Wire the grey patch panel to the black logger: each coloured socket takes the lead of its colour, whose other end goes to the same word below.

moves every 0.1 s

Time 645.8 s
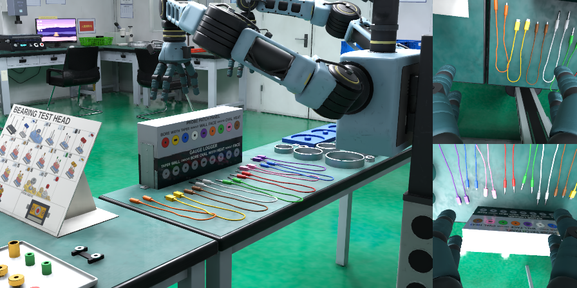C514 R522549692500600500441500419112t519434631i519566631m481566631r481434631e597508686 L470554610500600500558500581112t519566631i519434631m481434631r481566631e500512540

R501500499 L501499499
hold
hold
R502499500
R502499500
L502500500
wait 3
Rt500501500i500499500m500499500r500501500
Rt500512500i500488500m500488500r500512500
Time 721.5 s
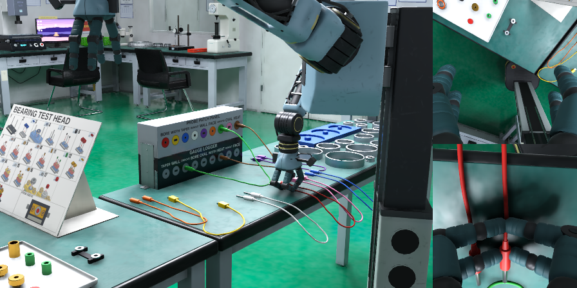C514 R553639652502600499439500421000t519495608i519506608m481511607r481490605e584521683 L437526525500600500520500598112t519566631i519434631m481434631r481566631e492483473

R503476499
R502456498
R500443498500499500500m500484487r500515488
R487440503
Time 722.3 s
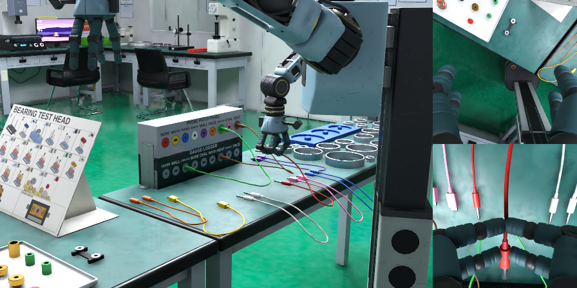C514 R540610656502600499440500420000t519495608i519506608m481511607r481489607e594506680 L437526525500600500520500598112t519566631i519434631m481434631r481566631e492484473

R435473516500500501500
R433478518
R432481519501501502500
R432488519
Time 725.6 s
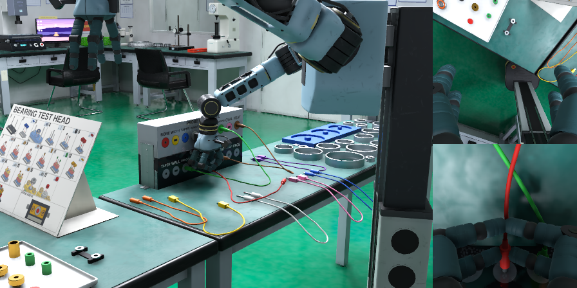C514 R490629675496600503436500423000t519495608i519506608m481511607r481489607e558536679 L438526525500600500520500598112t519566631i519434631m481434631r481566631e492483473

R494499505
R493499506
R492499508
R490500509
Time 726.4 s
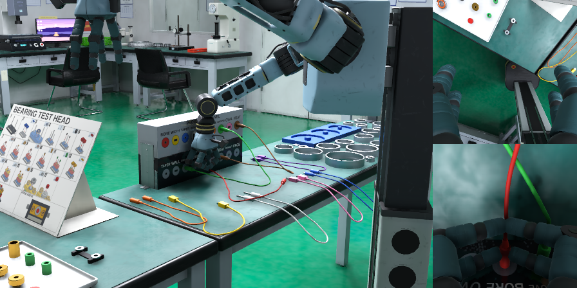C514 R488629677496600503436500423000t519495608i519506608m481511607r481489607e556537678 L438525525500600500520500598112t519566631i519434631m481434631r481566631e492483473

hold
R499501501
R500501501
hold
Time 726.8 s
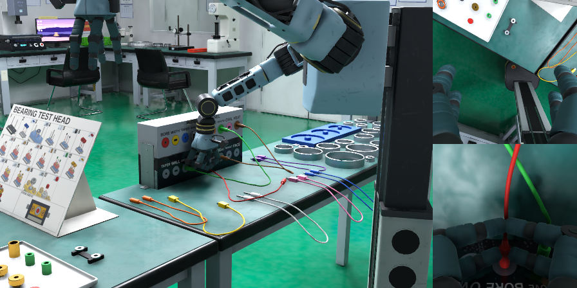C514 R488629677496600504436500423000t519495608i519506608m481510607r481489607e556537678 L438526525500600500520500598112t519566631i519434631m481434631r481566631e492483473

hold
hold
hold
R499500501i500484486m500485488
Rt500504495i500491491m500490493r500509493
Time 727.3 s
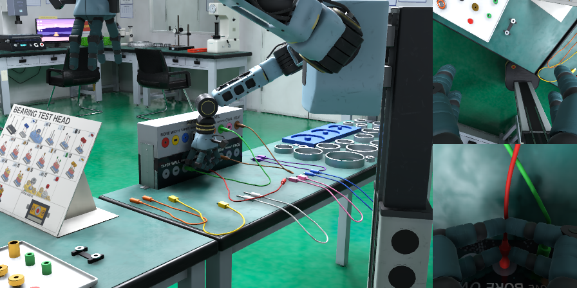C514 R488629677496600504436500423000t519495608i519506608m481510607r481489607e557537678 L438526525500600500520500598112t519566631i519434631m481434631r481566631e492483473

R500500501t500494499i500503498m500500499r500500499
Rt500489501i500510501m500506502r500494502
Rt500489502i500512502m500506502r500494502
R501497500t500492502i500511502m500506502r500494503
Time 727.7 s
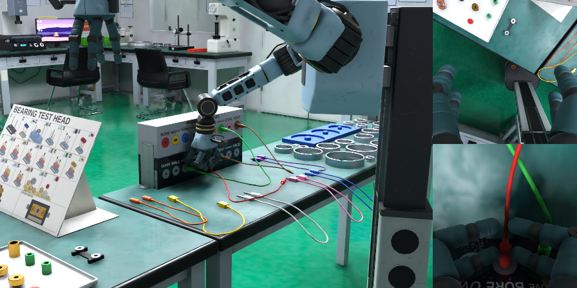C514 R487629677496600504436500423011t519486608i519513608m481515608r481485608e557537678 L437526525500600500520500598112t519566631i519434631m481434631r481566631e492483473

R502482498500501500500t500497501i500504501m500503501r500497501
R504464497500503500500t500498500i500503500m500503500r500498500
R505446497500508500500i500501500
R509436496499515499500m500501500r500499500
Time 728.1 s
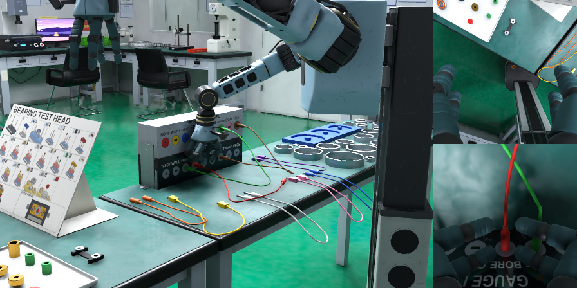C514 R488620677496600504434500425020t519482609i519519609m481518609r481482609e560533680 L437526525500600500520500598112t519566631i519434631m481434631r481566631e493483473

R521436494499521499500
R535442491499526498500
R551455489499529498500
R562468487498531498500
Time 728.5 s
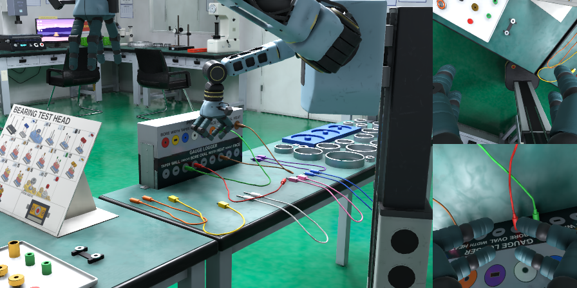C514 R497601675498600504417500445021t519482609i519519609m481519609r481482609e571523683 L437526525500600500520500598112t519566631i519434631m481434631r481566631e493483473

R569486486498533498500
R571501485498534499500
R569517486498534499500
R567528486498534499500e534475491
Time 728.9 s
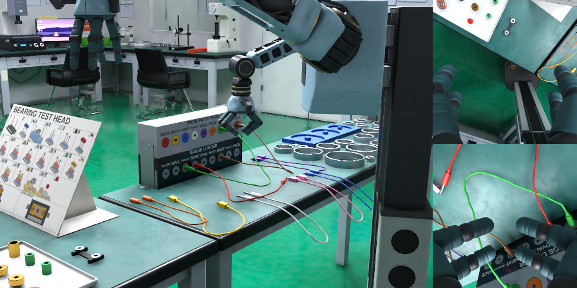C514 R519599670499600503402500479021t519482609i519519609m481519609r481482609e588511682 L438526525500600500520500598112t519566631i519434631m481434631r481566631e492483473

R565535486497533499500e526481491
R563538487498531499500e519488492
R558541488498527499500
R551542489498524499500
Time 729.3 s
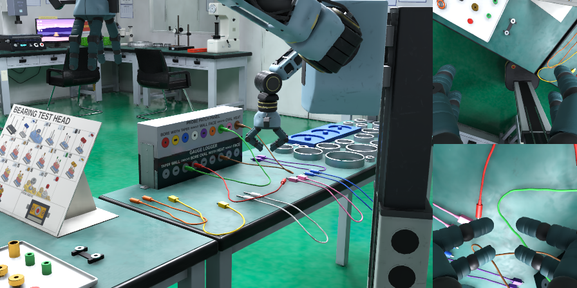C514 R540612666500600501401500515021t519482609i519519609m481519609r481482609e595506679 L438526525500600500520500598112t519566631i519434631m481434631r481566631e492483473

R537541491499518500500
R523537494499513500500
R511525497
R505513498
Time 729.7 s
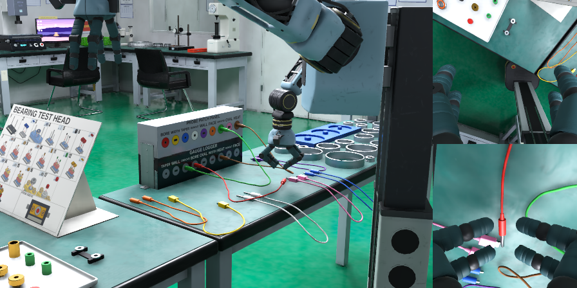C514 R549624664500600499405501532021t519482609i519519609m481519609r481482609e593509680 L437526525500600500520500598112t519566631i519434631m481434631r481566631e492483473

hold
hold
hold
hold
